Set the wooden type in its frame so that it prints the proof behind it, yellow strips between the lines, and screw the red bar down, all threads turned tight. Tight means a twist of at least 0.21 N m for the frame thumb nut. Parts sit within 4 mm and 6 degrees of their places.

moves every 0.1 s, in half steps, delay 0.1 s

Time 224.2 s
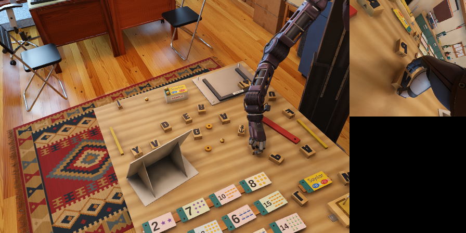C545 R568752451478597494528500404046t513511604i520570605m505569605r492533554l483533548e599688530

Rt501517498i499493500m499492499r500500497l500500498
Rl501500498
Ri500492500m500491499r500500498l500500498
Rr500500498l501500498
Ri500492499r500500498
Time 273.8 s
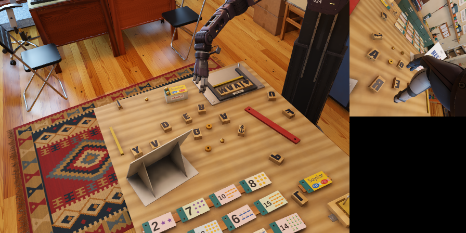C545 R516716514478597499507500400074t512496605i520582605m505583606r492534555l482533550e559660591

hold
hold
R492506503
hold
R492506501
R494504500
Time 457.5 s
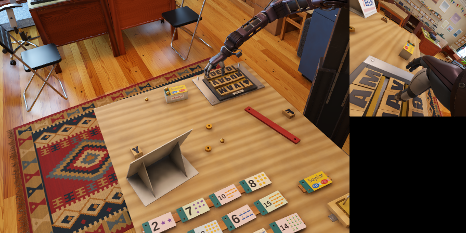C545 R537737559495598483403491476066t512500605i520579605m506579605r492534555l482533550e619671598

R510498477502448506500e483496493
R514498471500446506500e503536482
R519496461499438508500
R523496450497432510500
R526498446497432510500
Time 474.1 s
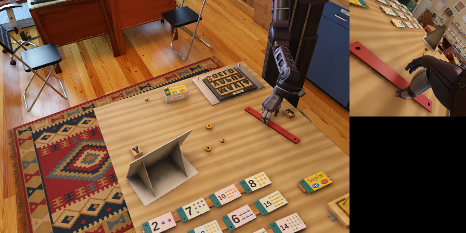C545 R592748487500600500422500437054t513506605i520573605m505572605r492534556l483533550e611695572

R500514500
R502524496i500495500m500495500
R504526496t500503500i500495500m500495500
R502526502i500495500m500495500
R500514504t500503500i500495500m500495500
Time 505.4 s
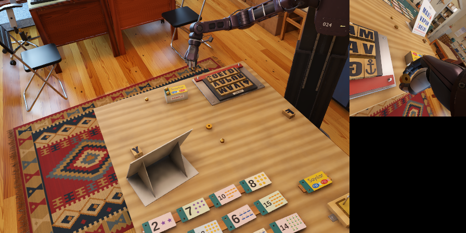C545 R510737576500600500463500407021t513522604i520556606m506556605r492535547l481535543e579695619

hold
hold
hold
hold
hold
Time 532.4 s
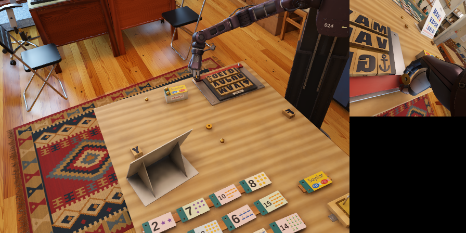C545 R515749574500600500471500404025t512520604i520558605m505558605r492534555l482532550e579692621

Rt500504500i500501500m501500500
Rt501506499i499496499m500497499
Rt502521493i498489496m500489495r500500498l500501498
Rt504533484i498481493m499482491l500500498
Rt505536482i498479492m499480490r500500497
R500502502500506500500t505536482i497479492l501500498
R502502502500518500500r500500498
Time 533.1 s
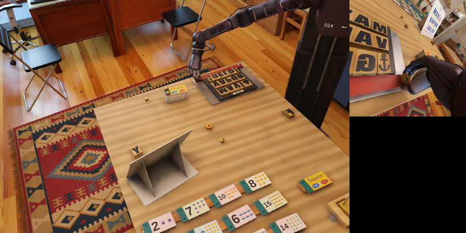C545 R515749574500600500471500404018t513524604i522556605m507555605r492534553l482533548e579692621

R502502502500528498500r500500498l501501498
R502502502500532498500t505536481r500500498l500500498
R502502502500534500500
R502502502498534500500t509536481r500500498l500500498
R500502502498532500500
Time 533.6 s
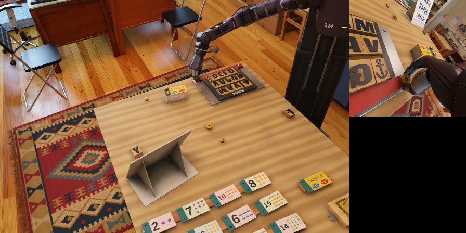C545 R515749574500600500446500416018t507524604i518554605m508555605r492534550l482533545e583693625

R500502502500532500500t513536481m496480490r500501498
R500502502500534500500
R498502502500534500500
R498502502500526500500t516536481m504483493r500501499l500501499
R500502500498514500500t516535481i499480492m505488495
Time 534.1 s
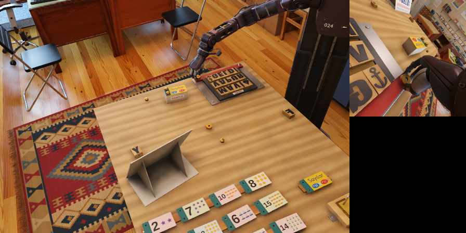C545 R515749574500600500424500435014t505526603i518555605m499551603r492534548l482533544e586694628

hold
Rt517535481m503486493r499501499l500501499
hold
R500502500500500500500i494480491m500485492
hold
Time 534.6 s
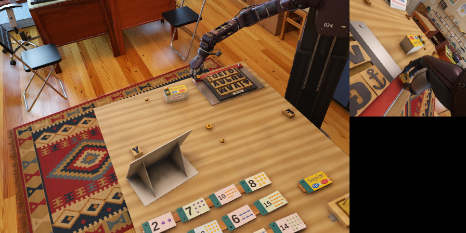C545 R515749574500600500421499438014t507526603i523554605m504552604r491536547l482535543e587695628

hold
Rt516535481i494478491m503488495
R498502502
Rt517535480i494478490m502489495
Ri492476489m500487493
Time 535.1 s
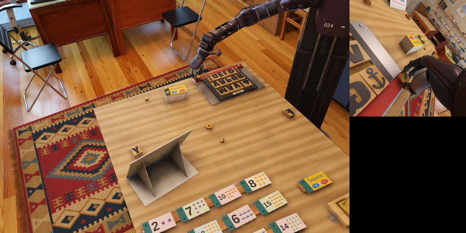C545 R514749575499600500422499438013t509527603i524555605m505550604r491536547l482535542e587695628

hold
hold
hold
Rt515534480i492475488m500488494
Rt512526488i492480492m500492496
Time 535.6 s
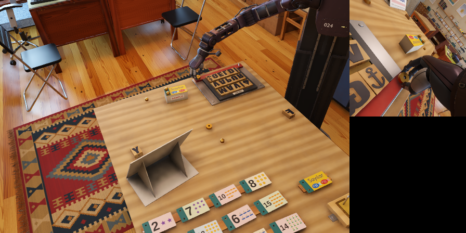C545 R514749575499600500422499438013t510526603i525555605m505550604r491536547l482535542e587695628

Rt504508498i498494499m500497499
Rt500499500i502500500m500501500
Rt500497500i504502500m500504500
Rt501495500i503504499m500506500
Rt503491500i500508499m500511500r500498502l500499501
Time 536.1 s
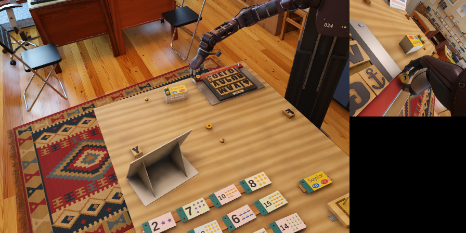C545 R514749575499600500421499438020t509523604i524558606m505553604r491536547l482535542e587695628

Rt504491501i497505500m500511501r500498505l500498504
Rt503495501i496502500r500499504l500499503
R498504504500496500500t501499501m500502501r500500506l501499505
R500502502500484498500t500502500i498499500m500499500
R502502498500472498500i499499500r500500504l501499503
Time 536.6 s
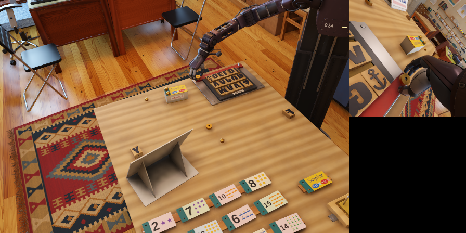C545 R515749574500600500423500436036t513515605i521563605m505564605r491534552l482533547e587695628

R500504500500458500500
R496504504500452500500l500500501
R496502504500458500500l500500501
R496502504500470500500
R496502504500486500500
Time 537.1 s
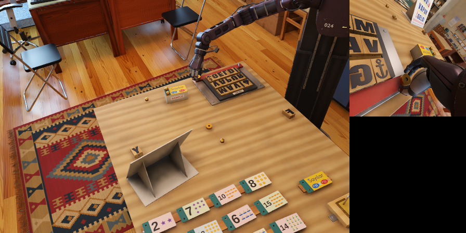C545 R515749574500600500451500413033t513516604i520562605m505563605r491534555l482533550e582692626

hold
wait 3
R498504504
R500504506
hold
hold
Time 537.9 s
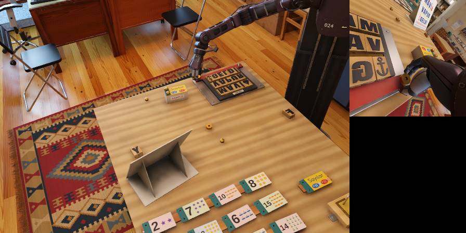C545 R515749574500600500454500411033t513516604i520562605m505563605r491534555l482533550e582692625

Ri500499500
R496502502t500504500i500495500m500496500
R496502500
Rt500504500i500495500m500496500
Rt500504500i500495500m501496500
Rt500504500i500495500m501496500
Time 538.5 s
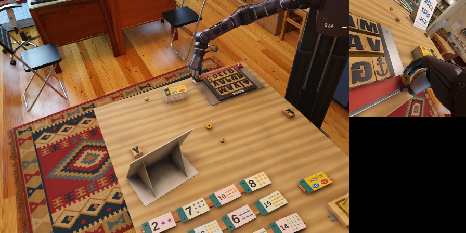C545 R515749574500600500454500411025t513520604i520557605m505559605r491534555l482533550e582692625

Rt500504500i499500500m500496500
Rt500499500m500496500
Rt501514496i499492498m499494498r500500499l500500499
Rt503526490i498485495m499489495r500500497l501500498
Rt503529488i498483494m499488494
Rt503528489m500488495l501501498
Rr500500498l501500498
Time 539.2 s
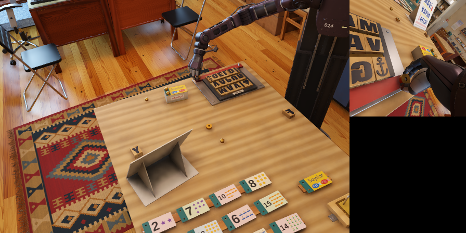C545 R515749574500600500454500411019t512524604i520555605m504554604r491534553l482533548e582692625

Rr500500498
Rr500500498l500500498
hold
Rr500500498l500500498
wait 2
R500502502r500501498l500501499
hold
Rt504529488i498483495m500488495
Rt505532485i498481493m499486494r500501499l500501499
Rt505536482i497479492m499484492
R500502502500506498500t506537481i496479491
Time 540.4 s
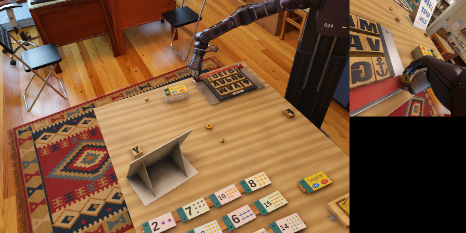C545 R515749574500600500454500411019t512523604i520555605m505554605r492535548l482534544e582692625

R500500502500518500500r500501499l500501500
R500500502500528500500i497478491
R500502502498532500500t507534483i499480492m501486493
R498502502498532500500t509537481i498479492m501484492
R500500502500532500500m500483492
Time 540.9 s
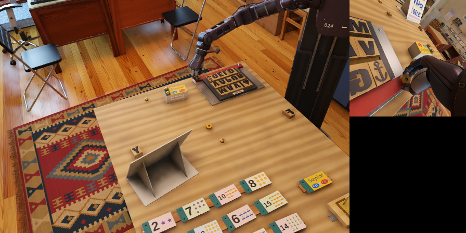C545 R515749574500600500439500421017t508524604i522553605m504554604r492536547l482535543e584692627

R502502500500534500500t511537481i494481492
R502502500500534500500m498482491
R500500502500532500500t515536481
R498502502500532500500t518536481
R498500502500526500500
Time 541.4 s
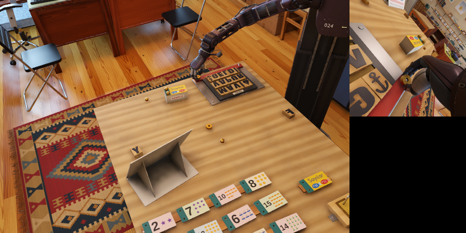C545 R516749573500600500418500443016t502525603i519552605m505556605r492536547l481535543e587695628

R498500504500514500500t520537480m499481491
hold
Rt522537479m498481490
hold
R500500502500506498500t522538479m494480490
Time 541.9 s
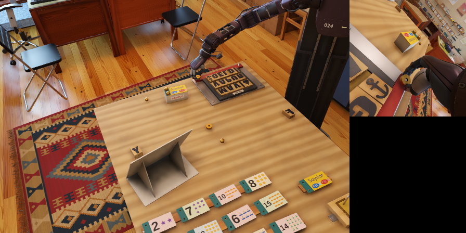C545 R515749573500600500412499453016t503525603i519552605m510555604r492536547l481535543e588697627

R502500500500518498500
R502500500500526500500
R500502502500528500500t522538478i497480491m494479488
R500500502500524500500
R500500502500518500500
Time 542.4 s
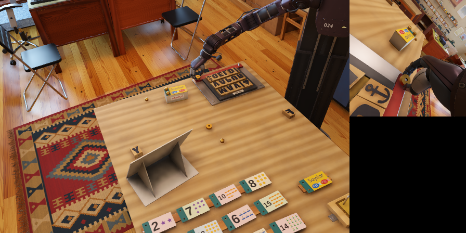C545 R515749573500600499406500467017t504524603i519553605m509555604r492536547l481535543e590700625

R498502504500498500500m498480490
hold
Rm500483492
Ri498477490m504493497
hold
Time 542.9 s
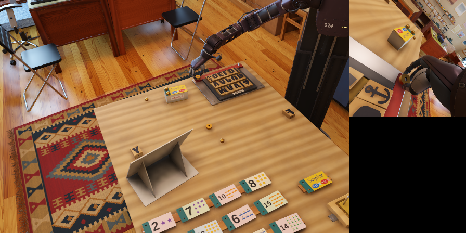C545 R515749574499600499405499469015t506525603i518555605m500550603r492536547l481535543e590701625

Rt516534483i497479491m502493497
R500500494t506514496i494491497m500497499
R499498492t497498500i494501500m498500500
R500490494t498496500i496503500m498502500
R500480496t500495500i499505500m499504500
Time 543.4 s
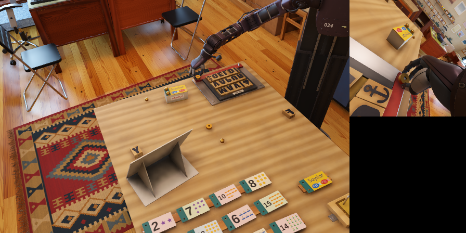C545 R515749574499600500405499470016t507524604i522555606m502551603r492536547l481535543e590701625

R501462486498496500500t504486500i500515500m499516501r500499503l500498502
R502448470500490500500t505483500i499515500m501521501l500499502
R504458442500480498500t505487501m502516501r500498506l501498504
R506480413500470498500m503507500
R505494397500466500500t502499501i500501500m504501501r500500503
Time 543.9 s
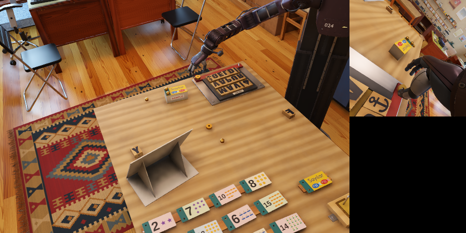C545 R516739566500600499407499462051t511507604i520571606m501571605r492535550l482534545e586698624

R506500393500468500500t501501500r500500502l500500501
R508502393500470500500m502500500r500500502l500500501
R507502397498472500500l500500501
R507500397498476498500l500500501
R507500395500478498500r500500501l500500501
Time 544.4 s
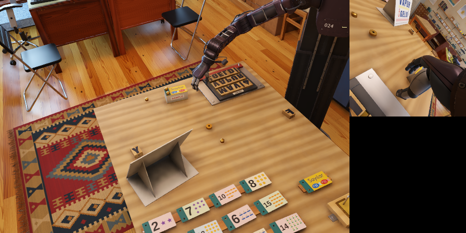C545 R518738537500600500422500437052t513507604i520572606m505572605r492534554l482533548e575695608

R506502393498480500500l500500501
R506502393498484500500l500500501
R508502393498486500500l500500501
R509504397498488500500
R509516399498490500500
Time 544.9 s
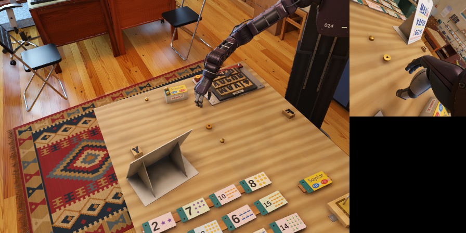C545 R520738507501600500434501425053t513507604i520572606m505572605r492534555l482533549e571696583

R507532407500492500500
R507544435
R504546470498498502500
R504534494
hold
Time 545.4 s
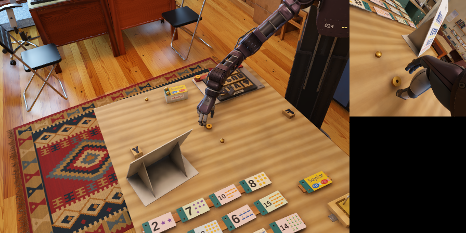C545 R522746486501600500439501421053t513507604i520572606m505572605r492534555l482533550e575695559

R500506506500500500500
hold
R500502504
Rt500504500i500497500m500497500
R502510506t500512500i500489500m500488500
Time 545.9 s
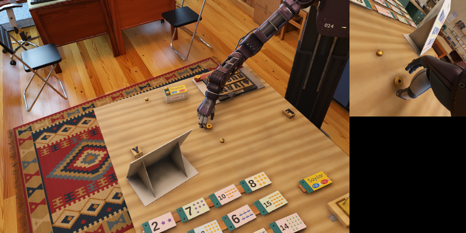C545 R522748485500600500439500421053t513507604i520572606m505572605r492534555l482533550e576695558

R504522506t500512500i500489500
R506528506t500511500i500488500m500488500
R506526504t500510500i500487500m500488500
R504518502t500510500i500494500m500493500
Rt500503500i500499499m500495500
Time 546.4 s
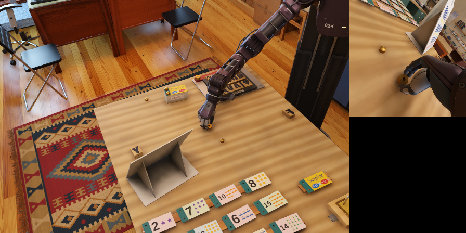C545 R523753486500600500439500421025t513520605i520558606m505557605r492534555l482533550e577696557

Rt501503499i500498499m500499499
Rt501507497i499494498m500497498r500500498l501500499
Rt501512496i499492498m500495497l501500498
Rr500500497
Rm500495498l501500498
Rr500500498l500500498
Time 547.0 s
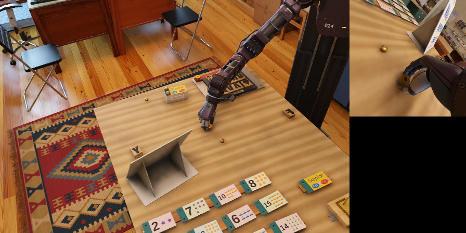C545 R523753485500600500439500421021t513521604i520555605m505555605r492534553l483533548e577696557

Rr500500498
hold
Rr500500498l500500498
hold
Rr500500498
R502500506
Rr500501498l500501499
hold
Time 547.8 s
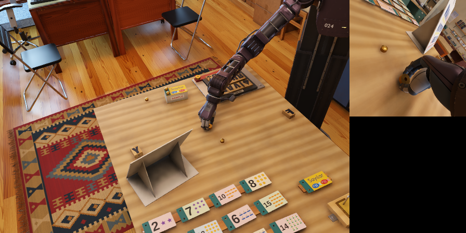C545 R523753486500600500439500421021t513521604i520555605m505555605r492534549l482533545e577697557

hold
R502474504
R511446507498498500500r499501499l500501499
R533430520498490500500
R561430534500482498500
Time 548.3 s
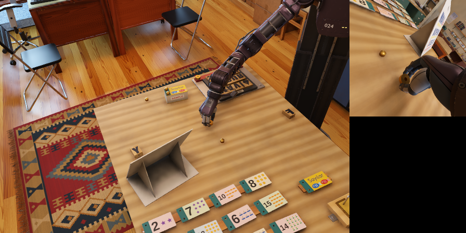C545 R525746486500600500440499420021t513521604i520555605m505555605r492535548l482534543e576697561

R587452546500474498500
R604482553500464498500
R608498556500452498500
R608502554500442498500
R600504551500436498500
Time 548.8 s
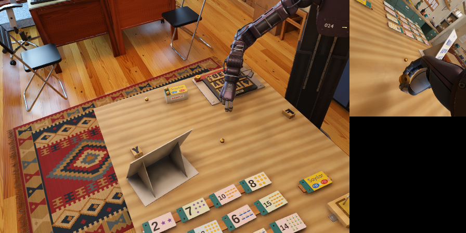C545 R550737498499600500470499405021t513521604i520555605m505555605r491535547l482535543e574701585

R587504546502432498500
R577504541502430498500
R569504537500432498500
R565502535500430498500
R561502534500430498500
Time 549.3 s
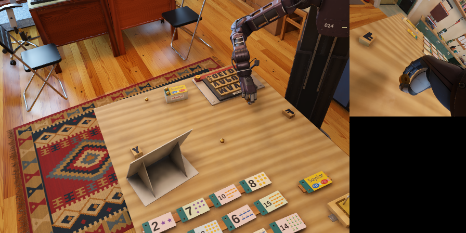C545 R571737508499600500526500403021t513521604i520555605m505555605r491535547l482535543e572695598

R558502532500432498500
R554502528500436498500
R542500523500450498500e490492473
R529502518500464498500e486484475
R513502513500482498500e492494478
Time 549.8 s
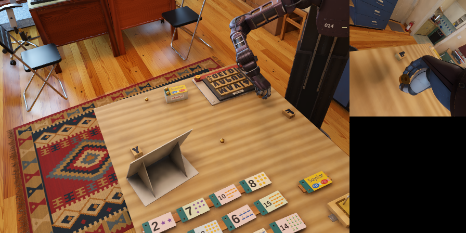C545 R587737515500600500577500436021t513521604i520555605m505555605r491535547l482535543e569692597

Re501506482
hold
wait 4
R496502504
hold
R498502504
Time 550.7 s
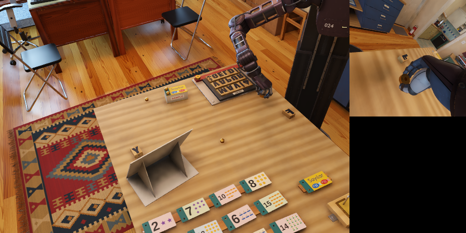C545 R588737516500600500580500440021t513521604i520555605m505555605r491535547l482535543e568690596

hold
Rt499512497i499494499r500501500
B498499500
B491494500
B482488500
B472482499
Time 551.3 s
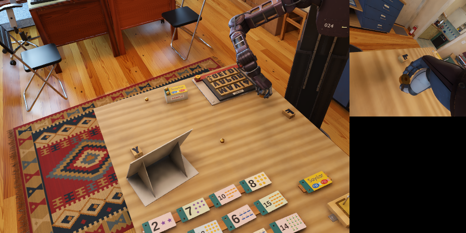C545 R587737517500600501580500440021t511522604i520555606m505555605r491536547l482535543e568690598

Rt502511497 B464477499
B456472499
B452469499
B447467498
B444465498
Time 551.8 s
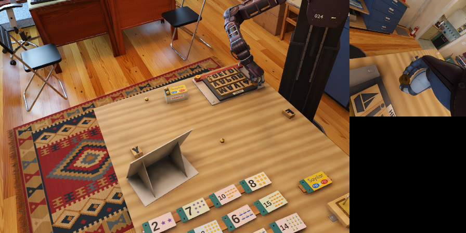C545 R584736542500600500580500440021t512522604i520555606m505555605r491536547l482535543e563690622

B444463501
B447465499
B450468499
B455472499
B462476499
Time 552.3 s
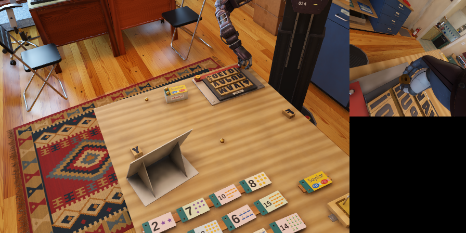C545 R576737574500600500580500440021t512522604i520555606m505555605r491536547l482535543e556690657

B469480499
Rt502512497i499493498 B477486499
B486491499
hold
hold
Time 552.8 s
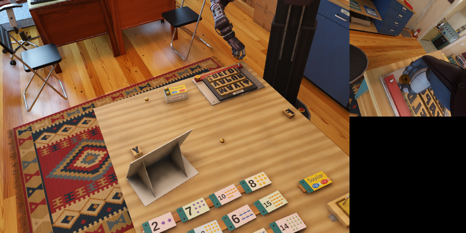C545 R571737598501600499579499439021t512522604i520555606m505555605r491536547l482535543e553691674

hold
hold
hold
hold
hold
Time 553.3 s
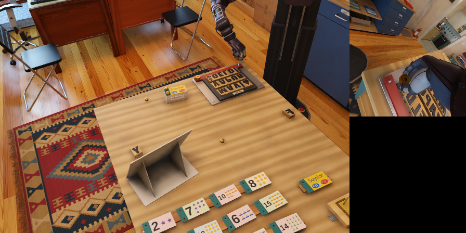C545 R571737596501600500579500439021t513522604i520555606m505555605r491536547l482535543e553691673

hold
R500514498
R498528498
R500532498
R500528500500500502500
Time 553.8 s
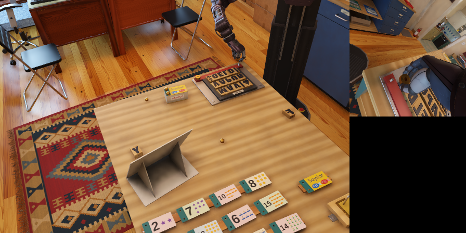C545 R571740595501600500579500439021t513522604i520555606m505555605r491536547l482535543e554693673

R502516500
R502506500
hold
hold
Rt503512497
R502502498
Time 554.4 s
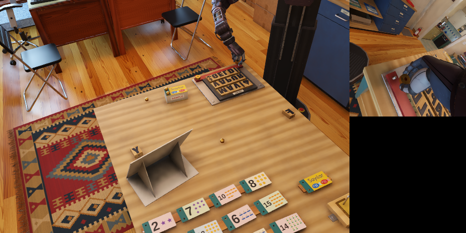C545 R571743596500600500580500439021t513522604i520555606m505555605r491536547l482535543e555694673

R504502496
R504500494
hold
hold
Rt500512497m500495499
